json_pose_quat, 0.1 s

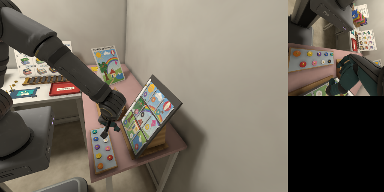R 414 -53 165, 41 2 -91, -52 82 -22, 22, tips 13 15 90, 14 64 91, 5 36 62. Base. Camera 333 -450 611, 39 73 -56, 91 -40 11
{"arm": {"position": [0.414, -0.053, 0.165], "rotation": [0.204, -0.292, 0.933, -0.055], "gripper": 0.022, "thumb": [0.013, 0.015, 0.090], "index": [0.014, 0.064, 0.091], "middle": [0.005, 0.036, 0.062]}, "base": [0.000, 0.000, 0.000]}

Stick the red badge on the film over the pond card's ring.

{"arm": {"position": [0.404, -0.069, 0.128], "rotation": [0.140, -0.293, 0.945, -0.037], "gripper": 0.021, "thumb": [0.014, 0.016, 0.091], "index": [0.014, 0.061, 0.091], "middle": [0.005, 0.037, 0.062]}}
